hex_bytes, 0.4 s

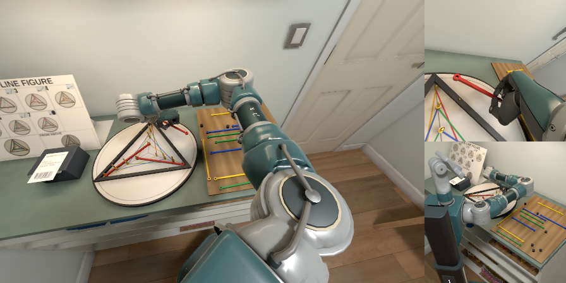R -183 450 451, 5 99 10, 60 -12 79, 0, tips 18 36 106, 19 53 108, 7 43 66, -9 40 58, -20 38 54. Base. Head -45 51. Camera 518, 0 78 62, 100 0 0

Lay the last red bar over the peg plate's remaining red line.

8D963C7C37F17B2BBEFF4800800800800800800800800800800800800800800800800800800800800
